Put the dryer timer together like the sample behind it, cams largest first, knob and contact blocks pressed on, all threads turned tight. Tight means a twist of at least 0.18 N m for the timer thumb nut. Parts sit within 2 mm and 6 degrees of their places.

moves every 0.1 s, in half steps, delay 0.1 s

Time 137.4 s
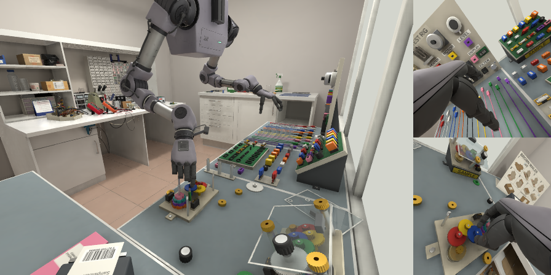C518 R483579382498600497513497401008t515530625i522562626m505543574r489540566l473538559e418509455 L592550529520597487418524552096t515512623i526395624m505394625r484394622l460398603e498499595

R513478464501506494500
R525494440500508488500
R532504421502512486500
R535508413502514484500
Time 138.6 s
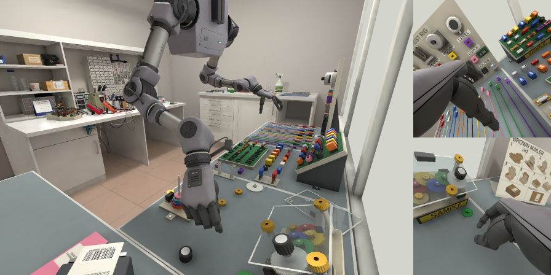C518 R505581331530595499486503401006t515531625i522562626m505543574r489540566l473537559e442514416 L592550529520597487418524552096t515512623i526395624m505394625r484394622l460398603e498499595

R534508419500512486500
R527506432500510488500
R520506453501508490500
R509504477
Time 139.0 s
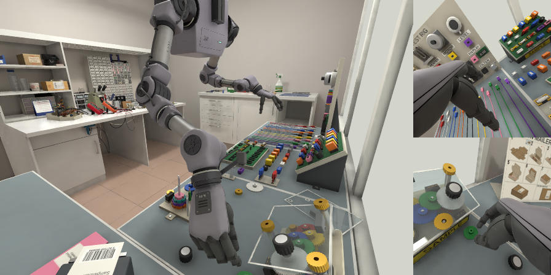C518 R511582317539592497480506402006t515531625i522562626m505543574r489540566l473537559e452514409 L592550528520597487418524552096t515512623i526395624m505394625r484394622l460398603e498499595

hold
hold
hold
hold
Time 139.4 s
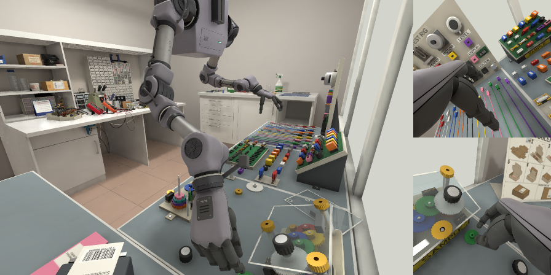C518 R512583315540592497479506402006t515531625i522562626m505543574r489540566l473537559e456513407 L592550529520597487418524552096t515512623i526395624m505394625r484394622l460398603e498499595

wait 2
R506520497
R511538494
R516540496
R512530496
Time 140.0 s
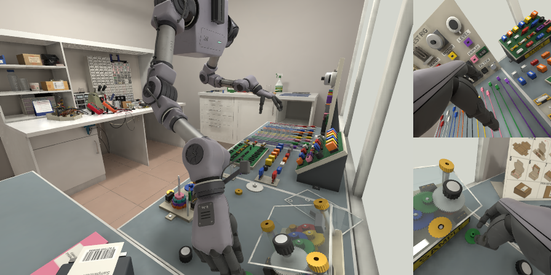C518 R513587314540592497479506403006t515531625i522562626m505543574r489540566l473537559e460514407 L592550529520597487418524552096t515512623i526395624m505394625r484394622l460398603e498499595

R508526497
R506520499
R504510499
hold
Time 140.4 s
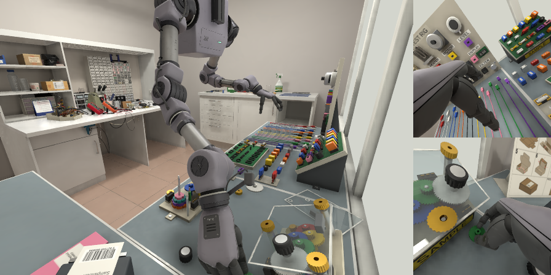C518 R515592314540592497479506402006t515531625i522562626m505543574r489540566l473537559e467513406 L592550529520597487418524552096t515512623i526395624m505394625r484394622l460398603e498499595

hold
Rt500502500i500498500
Rt500505500i500495500
Rt500506500
Rt500506500i500499500
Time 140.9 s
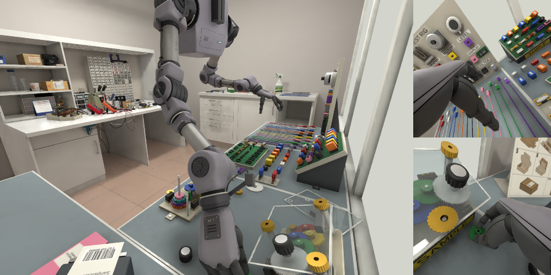C518 R515592314540592497479506402003t516533625i522560626m505543574r489540566l473537559e467513406 L592550528520597487418524552096t515512623i526395624m505394625r484394622l460398603e498499595

hold
Rt500505498i500493498r500500499
Rt500509497i499488496m500500497r500500497l500500498
Rt500510496i499486495
Rm500500497r500500497l500500497
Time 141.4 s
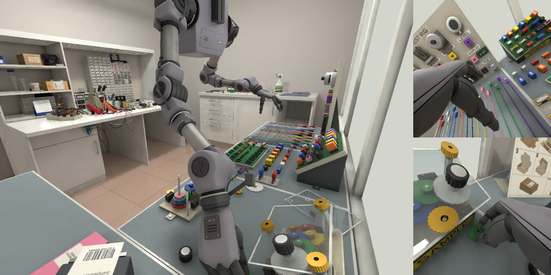C518 R515592314540592497479506402001t515535625i521559626m505543572r489540564l473538558e467513406 L592550528520597487418524552096t515512623i526395624m505394625r484394622l460398603e498499595

Rt501511497i499488496m500500497r500500497
Rm500500497l500500498
Rm500500497r500500497l500500498
hold
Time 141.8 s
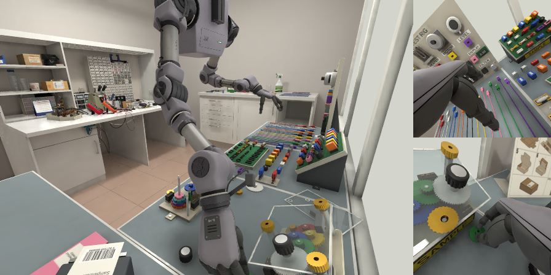C518 R515592314540592497479506402000t515535625i521558626m505543569r489540561l473537556e467513406 L592550528520597487418524552096t515512623i526395624m505394625r484394622l460398603e498499595

R498502502m500500497r500501497l500501498
R497492504
R497482506m500500497r500501498l500501498
R495482507500494500500t502508498i499492497m500501498r500501498l500501498
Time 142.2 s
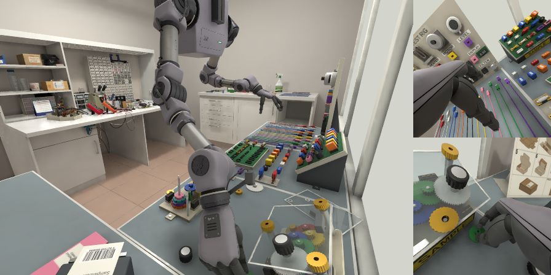C518 R515591314540592497479506403000t514535625i521558626m505543566r488541558l473538553e466513406 L592550529520597487418524552096t515512623i526395624m505394625r484394622l460398603e498499595

R495486507500488500500t503505498i499494498m500501499r500501500l500501499
R493488511500482500500m500501501r500500501l500501501
R492488515500476500500m500500503r500500502l500500502
R487486522500470500500r500499502
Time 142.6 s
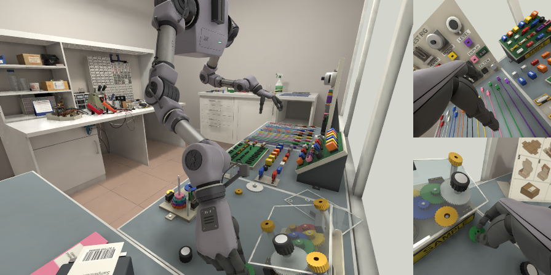C518 R514588317539592502491506401002t515534624i521558626m505544565r488542558l472539553e458513407 L592550529520597487418524552096t515512623i526395624m505394625r484394622l460398603e498499595

R485484526500466500500
R484484528500464500500t502507499
R484484528502464500500t502508498i499493497
R485482526502462500500t502509498i499492497m500500499l500500499
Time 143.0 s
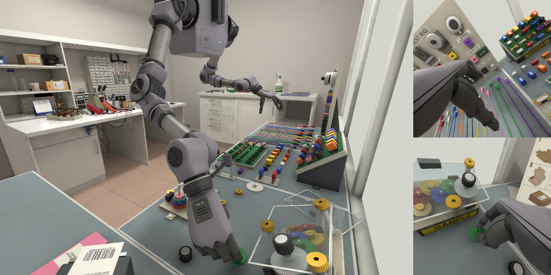C518 R510584323537592512517506402002t515535625i521558626m505544567r488541559l473539554e446511407 L592550529520597487418524552096t515512623i526395624m505394625r484394622l460398603e498499595

R485482526500462500500t503510497i499491497m500500498r500501499
R486484528500464500500t503511497i499490497m500500497r500501498l500501498
R484484530502464500500i499489496
R486484528502462500500t503511497m500501498r500501498l500501498
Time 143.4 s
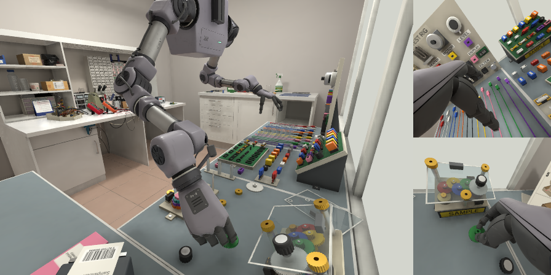C518 R507581329533592520541505409001t515535624i521558626m505544565r488542558l472540552e438507404 L592550529520597487418524552096t515512623i526395624m505394625r484394622l460398603e498499595

R485484526500462500500
R486486528502464500500
R486486530502464500500
R486488528500462500500
